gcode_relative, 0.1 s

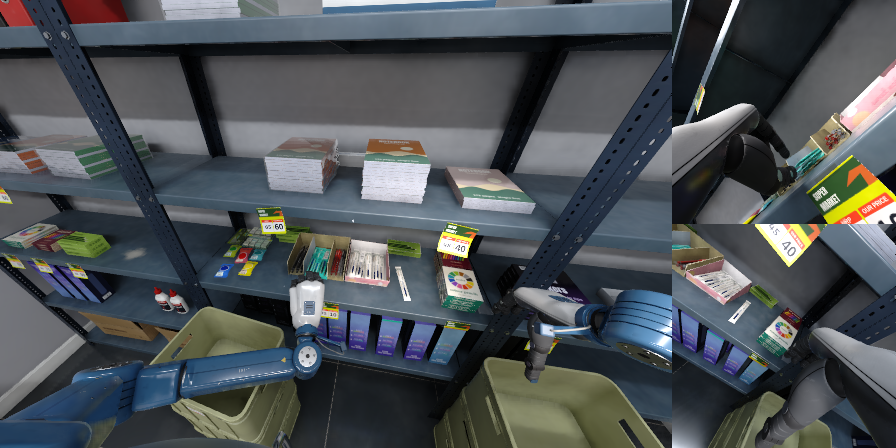R 513 -363 159, 0 0 -100, 100 0 0, 136, tips 21 -16 175, 30 149 177, 6 149 178, -18 150 173, -40 147 146. L 693 204 45, 85 32 -42, -45 2 -89, 6, tips 21 -47 177, 22 -86 178, 9 -61 104, -14 -57 92, -30 -55 83. Camera 142 14 697, 81 15 -56, 18 -98 0

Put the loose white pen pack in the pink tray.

T2 G91 G1 X9.0 Y0.8 Z0.4
